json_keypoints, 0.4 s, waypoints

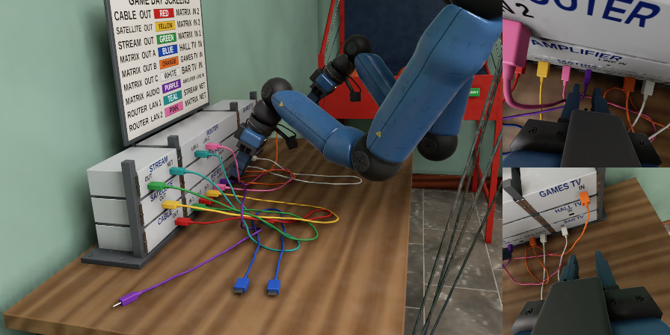R 482 -356 163, 67 -8 -74, -12 -99 0, 32. L 597 -86 59, 50 1 -87, 1 -100 0, 24. Base. Camera 165 1048 446, 31 -90 -30, -95 -31 -6
{"right": {"points": [400.8, -346.6, 251.7, 484.6, -330.2, 163.5, 478.6, -381.7, 163.5]}, "left": {"points": [537.1, -86.3, 163.0, 596.9, -107.6, 58.9, 596.7, -63.8, 59.0]}, "base": [0.0, 0.0, 0.000]}

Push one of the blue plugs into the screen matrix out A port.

{"right": {"points": [396.6, -258.9, 240.6, 471.0, -222.7, 150.0, 477.9, -274.0, 149.9]}, "left": {"points": [489.0, -26.7, 199.5, 551.2, -47.3, 96.6, 550.1, -3.5, 96.5]}, "base": [-0.1, 0.1, 0.000]}
